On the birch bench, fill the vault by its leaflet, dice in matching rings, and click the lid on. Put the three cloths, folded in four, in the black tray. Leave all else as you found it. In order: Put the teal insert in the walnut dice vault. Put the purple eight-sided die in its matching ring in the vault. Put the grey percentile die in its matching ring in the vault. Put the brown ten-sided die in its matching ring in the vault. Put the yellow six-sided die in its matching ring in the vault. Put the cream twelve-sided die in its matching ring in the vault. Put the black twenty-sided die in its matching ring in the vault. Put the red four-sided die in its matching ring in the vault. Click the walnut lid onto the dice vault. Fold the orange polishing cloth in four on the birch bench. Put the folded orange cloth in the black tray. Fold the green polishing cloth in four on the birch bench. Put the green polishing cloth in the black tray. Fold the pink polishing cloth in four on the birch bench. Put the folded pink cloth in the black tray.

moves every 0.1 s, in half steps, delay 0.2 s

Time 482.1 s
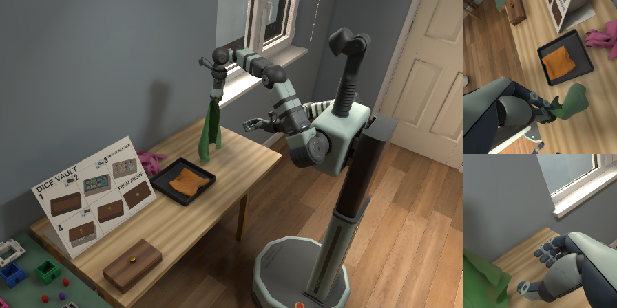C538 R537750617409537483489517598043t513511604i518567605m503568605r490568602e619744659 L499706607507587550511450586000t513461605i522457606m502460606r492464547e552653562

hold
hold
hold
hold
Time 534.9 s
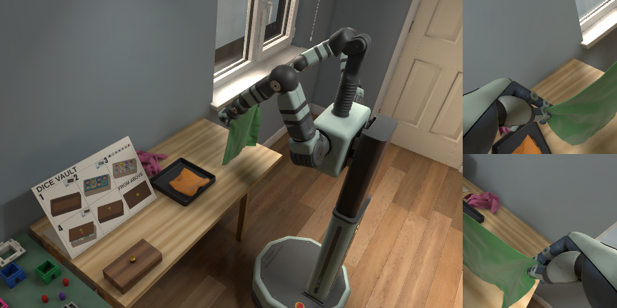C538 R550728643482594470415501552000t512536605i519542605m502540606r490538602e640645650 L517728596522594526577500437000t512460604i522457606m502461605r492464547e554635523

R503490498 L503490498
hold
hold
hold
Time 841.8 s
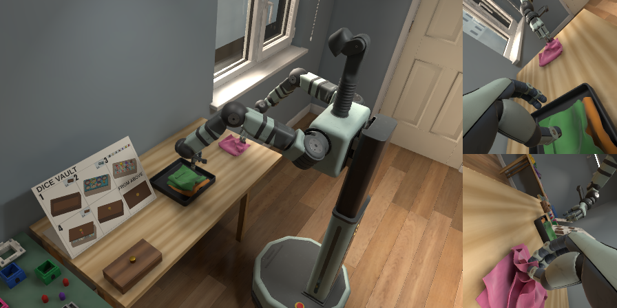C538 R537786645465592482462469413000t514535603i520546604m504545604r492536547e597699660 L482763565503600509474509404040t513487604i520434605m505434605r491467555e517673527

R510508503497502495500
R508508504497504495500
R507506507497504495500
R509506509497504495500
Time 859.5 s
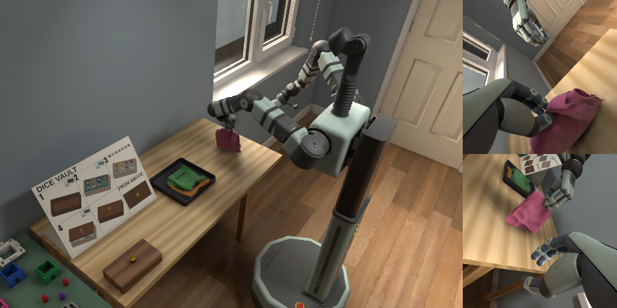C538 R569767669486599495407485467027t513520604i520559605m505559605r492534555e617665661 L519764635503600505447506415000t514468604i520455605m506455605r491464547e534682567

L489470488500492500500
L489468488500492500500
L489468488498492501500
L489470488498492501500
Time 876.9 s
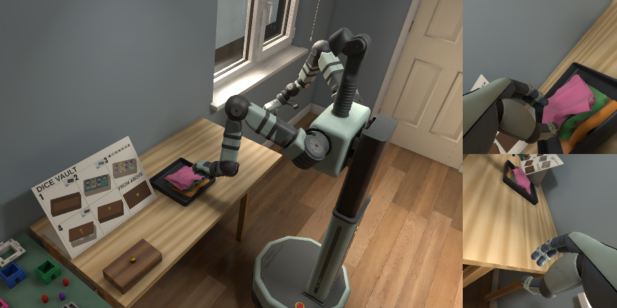C538 R569767669486599495407485467027t513520604i520559605m505559605r492534555e617665661 L489770556472594520577534446027t513481605i520441605m505441605r491466555e521670535

L527458476492500489500
L524460476493500490500
L519468482494500492500
L514478488495500493500
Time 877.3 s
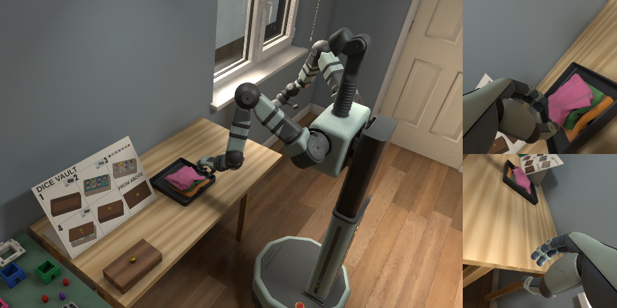C538 R569767669486599495407485467027t513520604i520559605m505559605r492534555e617665661 L494762552479597515579526444027t513481605i520441605m505441605r491466555e529657535

L507488493
hold
hold
hold
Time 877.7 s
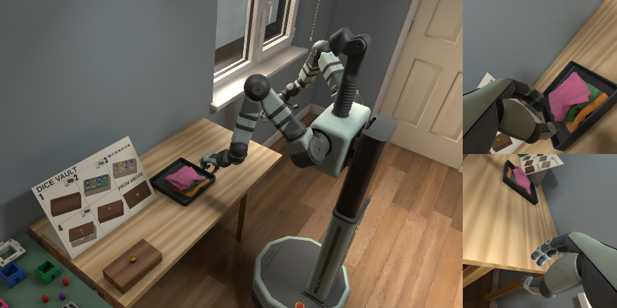C538 R569767669486599495407485467027t513520604i520559605m505559605r492534555e617665661 L497757549483598511580520443027t513481605i520441605m505441605r491466555e535651536

hold
R505496497t500497500i500503500m500504500 L501498492t500503499i500497500m500497500
R507494495t500493500i500507500m500507500 L499494484t500506499i500494500m500494500
R509492491t500490500i500510500m500510500 L496492476t500509500i500491500m500491500
R512490489t500489500i500511500m500511500 L493490473t500511500i500489500m500489500
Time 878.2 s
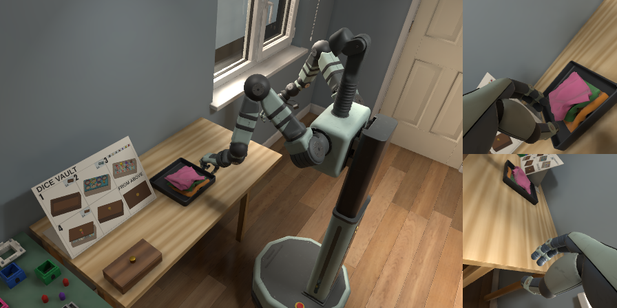C538 R569767669486599495407485467028t513519604i520560605m505560605r492534555e618664661 L497757548483598511580520443028t513481605i520440605m505440605r491466555e534651535

R512488489t500488500i500511500m500511500 L494490470499500498500t500512500i500489500m500489500
R513488491t500488500i500511500m500511500 L494490470t500512500i500489500m500489500
R513490491t500491500i500508500m500508500 L494490470t500510500i500491500m500491500
R513490491 L494490470t500506500
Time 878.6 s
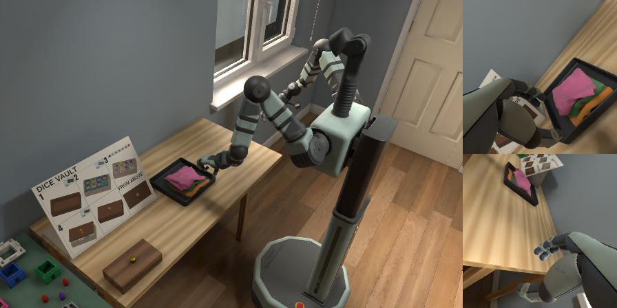C538 R571765668486599495407485467053t512507604i520573606m506573605r492534555e619662660 L495755543484598511580520443052t513493604i520428605m505428605r491466555e534649530

R512488489 L494490470499500498500
R512488489 L494490470
R513488491 L494488470
R511490492 L495490472500500497500
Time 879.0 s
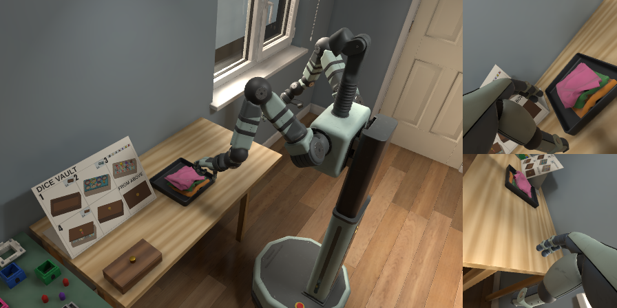C538 R573763666486599495407485467070t512498604i520580606m506580605r492534555e620660659 L494753537485598511580519443071t512502604i520419605m505419605r491466555e535648525

R510492493 L497492478
R507494495 L497494485
R505496497 L499496491
hold
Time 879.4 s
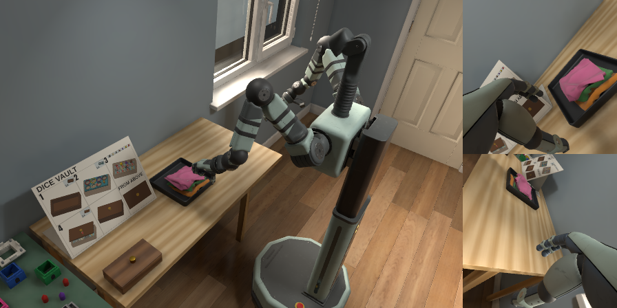C538 R575761664486599495407485467070t512498604i520580606m506580605r492534555e621658658 L492751532486598511580518443071t512503604i520419605m505419605r491466555e535647521

hold
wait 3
R503500500
hold
hold
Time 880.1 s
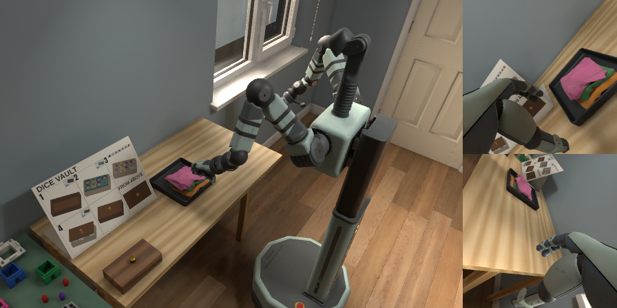C538 R576761664486599495407485467070t512498604i520580606m506580605r492534555e622657658 L492751531486598511580518443071t512503604i520419605m505419605r491466555e535647520

hold
hold
hold
hold
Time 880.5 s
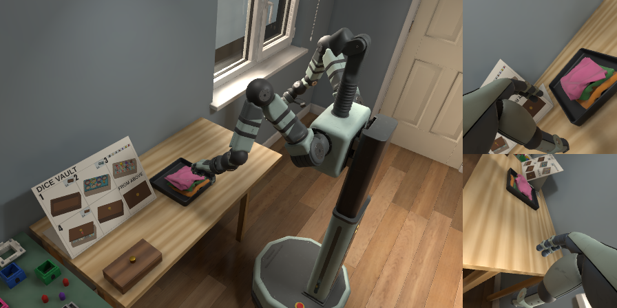C538 R576761664486599495407485467070t512498604i520580606m506580605r492534555e622657658 L492751531486598511580517443071t512503604i520419605m505419605r491466555e535647520

hold
hold
hold
hold
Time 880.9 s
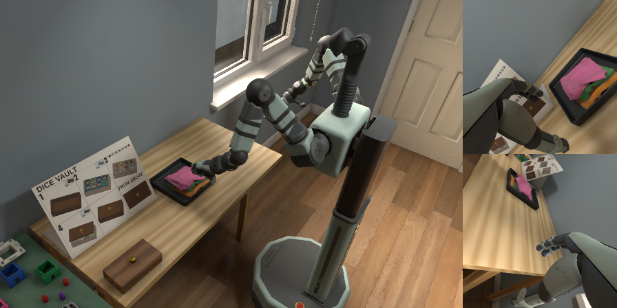C538 R576761664486599495407485467070t512498604i520580606m506580605r492534555e622657658 L492751531486598511580517443071t512503604i520419605m505419605r491466555e535647520

done
